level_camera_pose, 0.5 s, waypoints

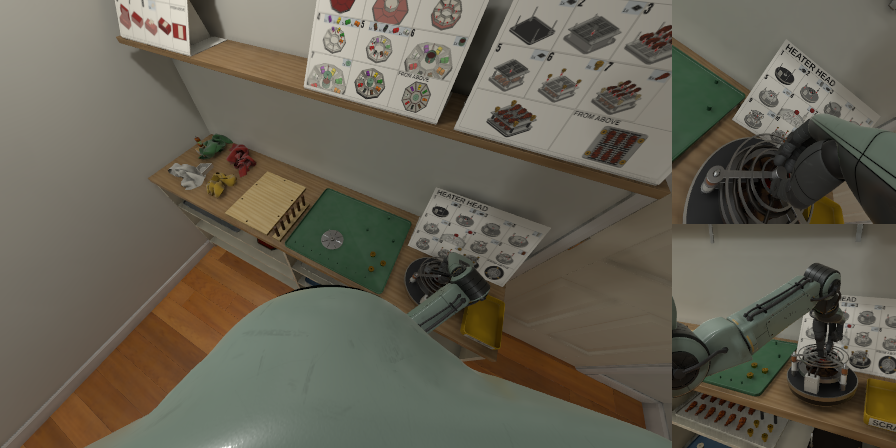R 400 798 312, 0 100 1, 55 -1 83, 18, tips 19 37 148, 31 74 150, 8 75 150, -13 48 80. Base. Camera 1807, 0 83 56, 100 0 0
R600700328500600501555499583018t500500500i500500500m500500500r500500500 B500500500

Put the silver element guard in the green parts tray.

R600699328500600501555499583000t501514496i498490498m499492498r500500496
